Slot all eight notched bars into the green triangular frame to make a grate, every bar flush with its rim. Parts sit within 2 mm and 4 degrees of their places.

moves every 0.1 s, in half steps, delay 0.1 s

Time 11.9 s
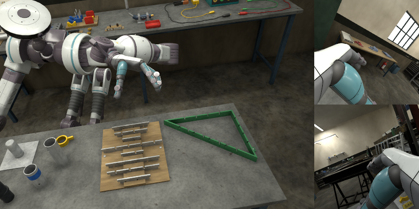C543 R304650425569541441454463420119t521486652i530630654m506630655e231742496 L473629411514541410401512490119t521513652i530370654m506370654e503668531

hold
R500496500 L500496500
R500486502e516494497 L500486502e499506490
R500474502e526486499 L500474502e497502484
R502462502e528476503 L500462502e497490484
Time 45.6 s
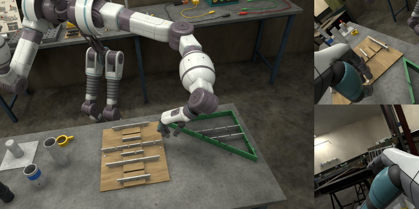C543 R314602451562542433444463426119t521486652i530630654m506630655e270699532 L500702421494600501599507485014t521459653i533425655m509425654e520638521

L466502500500528502500e475566475
L462504498500532500500e470564470
L458502496502534500500e470540466
L454500498502538500500e470528462
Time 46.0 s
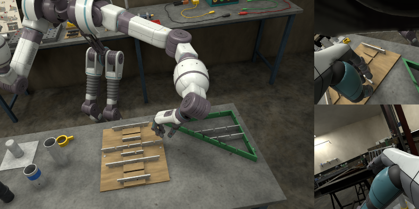C543 R315602451562541433445463426119t521486652i530630654m506630655e270699533 L493702421493600502593507465013t521459653i533425655m509425654e516646516

L452500499502540500500e470520462
L452500497500540500500e474506461
L454502496500538500500e476498461
L454502498500538500500e478494465
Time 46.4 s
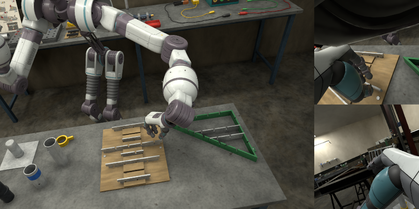C543 R314602451562541433444463426119t521486652i530630654m506630655e270699533 L483702420494600504580507440013t521459653i533425655m509425654e510649508

L454504498502538500500e476494467
L454506498502538500500e476492465
L454504498500538500500e480480467
L456504498500536500500e482468467
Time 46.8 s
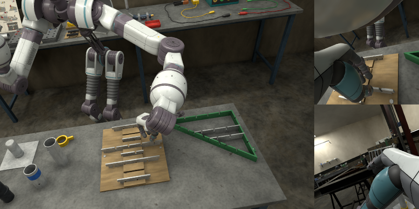C543 R315602451562541433444463426119t521486652i530630654m506630655e270699533 L474703420495600506561508421013t521459653i533425655m509425654e506648501

L458504498500536500500e482460467
L458506498502536500500e478464465
L458508498502536500500e476472467
L458512498500534500500e476476469
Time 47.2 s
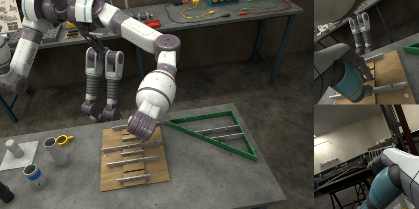C543 R315602451562541433444463426119t521486652i530630654m506630655e270699533 L465704419497600507538508408013t521459653i533425655m509425654e502641494

L462512498500530500500e479480473
L468510500500526500500e481484477
L478512501500520500500e485494483
L484514499500514500500
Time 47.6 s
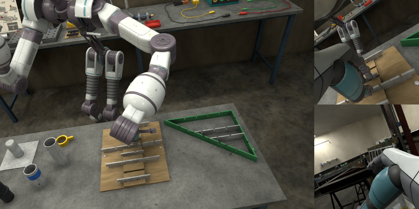C543 R314602451562541433444463426119t521486652i530630654m506630655e270699533 L457706419499600508518508402013t521459653i533425655m509425654e497637489

L490514501500508500500
hold
L500500500
hold
hold
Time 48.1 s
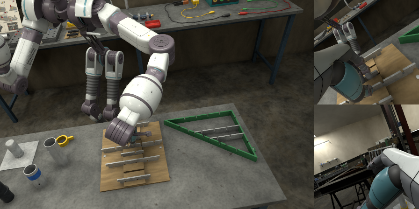C543 R315602451562541433444463426119t521486652i530630654m506630655e270699533 L456708419499600508513508401013t521459653i533425655m509425654e496637487

L498504496
L495508490500502500500
L495514490
L498516494
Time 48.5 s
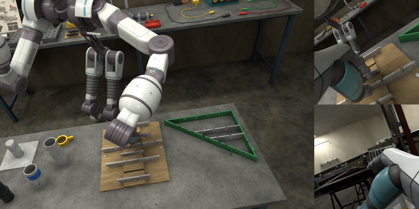C543 R315602451562541433444463426119t521486652i530630654m506630655e270699533 L455709418499600508512508401013t521459653i533425655m509425654e495637486

L500520498
L500518500
L500516500
L500512500
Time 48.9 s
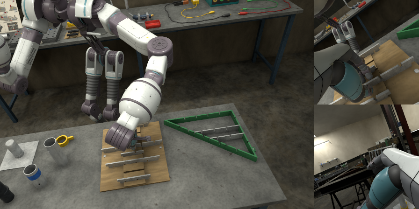C543 R315602451562541433444463426119t521486652i530630654m506630655e270699533 L455713417499600508512508401013t521459653i533425655m509425654e494639486

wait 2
L500500500
hold
Lt500501500
Lt500497500i500504500m500504500
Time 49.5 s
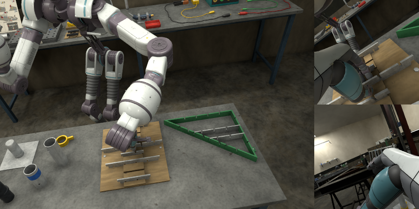C543 R315602451562541433444463426119t521486652i530630654m506630655e270699533 L455714417499600508512508401014t521459653i533425655m509425654e494639485

L500500502t500496500i500505500m500505500
Li500505500m500505500
Lt500497501i500505500m500505500
Lt500497501i500505500m500505500
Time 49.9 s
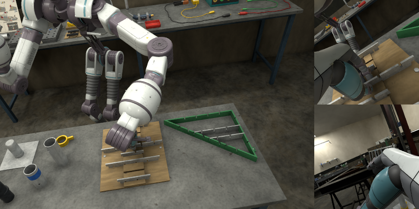C543 R315602451562541433444463426119t521486652i530630654m506630655e270699533 L455714418499600508512508401005t522455653i534430655m509430655e494639486

Lt500496500i500505500m500502500
Lt500496498i500502499m499502499
Lt501489496i499504498m499505497
Lt502483493i498507496m499508495
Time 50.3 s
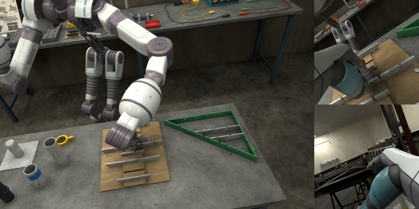C543 R314602451562541433444463426119t521486652i530630654m506630655e270699533 L455714418499600508512508401002t522455653i534432655m509432655e494639486

hold
Lt502483494i498509497m499509496
hold
Lt502484495
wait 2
L500492500
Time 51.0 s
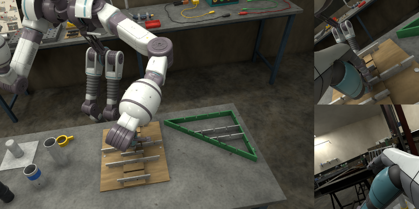C543 R315602451562541433444463426119t521486652i530630654m506630655e270699533 L455714418499600508512508401000t522453653i534433655m509433655e494639486

L498482500
L502470502500496502500
L508462504500492502500
L520462507500482500500
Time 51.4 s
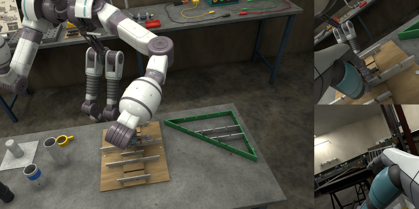C543 R314602451562541433444463426119t521486652i530630654m506630655e270699533 L455710418498600508514508401000t522453653i534433655m509433655e495639486

L528470509500474500500
L537478512500466500500
L539484512500462500500
L541486514500460500500
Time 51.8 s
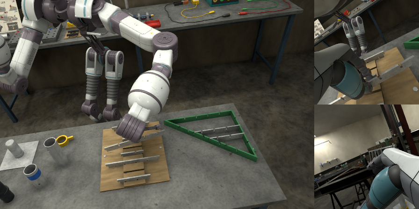C543 R315602451562541433445463426119t521486652i530630654m506630655e270699533 L461705420497600507533507406000t522453653i534433655m509433655e500636491

L541486514500460500500
L541486514500460500500
L541488514500460502500
L541490514500458502500
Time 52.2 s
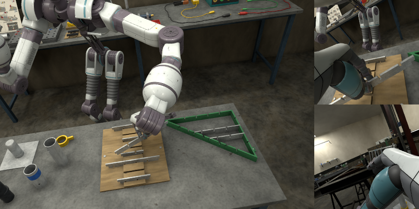C543 R315602451562541433445463426119t521486652i530630654m506630655e270699533 L469702423496600506558507419000t522453653i534433655m509433655e507633499

L541490514498460500500
L541490514498460500500
L541490514500460500500
L541492514500460500500
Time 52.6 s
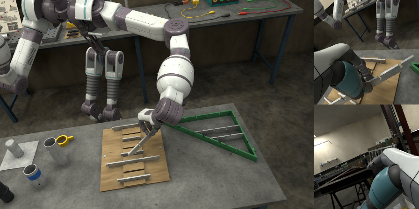C543 R315602451562541433445463426119t521486652i530630654m506630655e270699533 L478701425494600504579507439000t522453653i534433655m509433655e514629508

L539494514500460500500
L541494514498460500500
L541494516498460500500
L541492516498460500500
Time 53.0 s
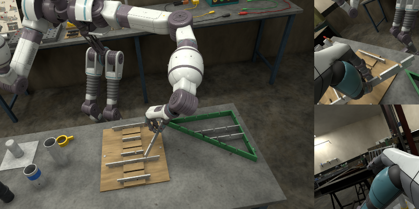C543 R315602451562541433445463426119t521486652i530630654m506630655e270699533 L486700428494600503593507464000t522453653i534433655m509433655e520624518

L541494516500460500500e525476553
L541494514500460500500e523480553
L539496512498460502500
L539492512498460502500
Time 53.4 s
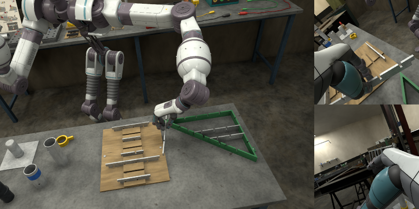C543 R315602451562541433444463426119t521486652i530630654m506630655e270700533 L494699431494600501600506492000t522453653i534433655m509433655e525619529

L541498518500460500500
L541496516500460498500
L541496514500458498500
L539496514498460500500
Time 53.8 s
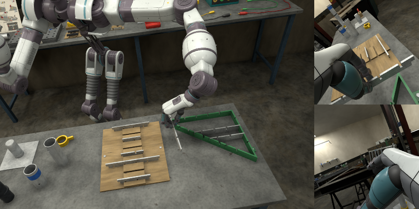C543 R315602451562541433445463426119t521486652i530630654m506630655e270699533 L502699433494600499597506521000t522453653i534433655m509433655e528613540

L541496514498460500500
L541496516500460500500
L539496514500460500500
L539498514498460500500
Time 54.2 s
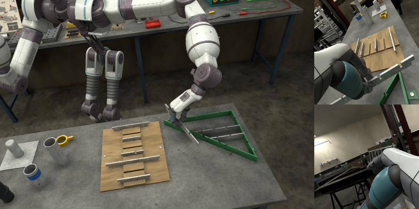C543 R315602451562541433445463426119t521486652i530630654m506630655e270699533 L511698436494600498587506549000t522453653i534433655m509433655e530608550

L539498514498460500500
L541498516500460498500
L539498516500460498500
L539498514500460500500
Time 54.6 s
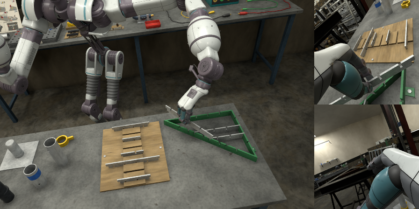C543 R315602451562541433445463426119t521486652i530630654m506630655e270699533 L519699439495600497570506572000t522453653i534433655m509433655e530603558

L539498514500460500500t501483494i498509496
L539500514500460498500e500484534
L539500514498460498500e498480532
L539500512498460500500
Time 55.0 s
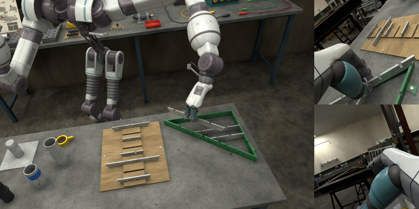C543 R315602451562541433445463426119t521486652i530630654m506630655e270699533 L527699442497600496546505589000t521453653i534433654m509433655e530597565

L541502514500460500500
L539502514500460498500
L539504514500460498500
L537504512500462498500
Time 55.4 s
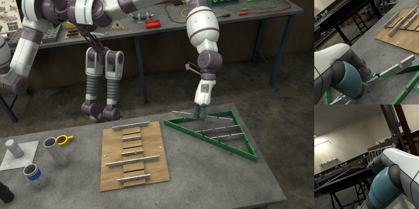C543 R315602451562541433444463426119t521486652i530630654m506630655e270699533 L535700444498600495519505598000t521453653i534433654m509433655e528590568

L535504512500464498500
L531506510500468498500
L524508509500474500500
L516510507500482500500
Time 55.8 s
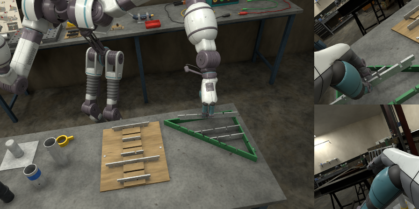C543 R315602451562541433444463426119t521486652i530630654m506630655e270699533 L542702447499600495494505600000t521453653i534433654m509433655e524579563

L510510503500488498500
L506508502500494498500
L504504502
L502500502500498500500
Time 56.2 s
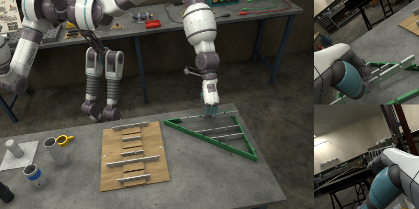C543 R315602451562541433444463426119t521486652i530630654m506630655e270699533 L544704447500600495487505599000t521453653i534433654m509433655e522575558

hold
L500498500
hold
hold
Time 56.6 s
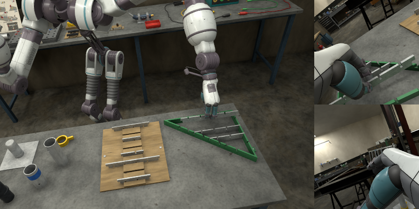C543 R315602451562541433444463426119t521486652i530630654m506630655e270699533 L545704447500600495486505599000t521453653i534433654m509433655e522575558

hold
L496500500500500498500
L494502496500502496500
L492502492500502494500
L490502493500502494500
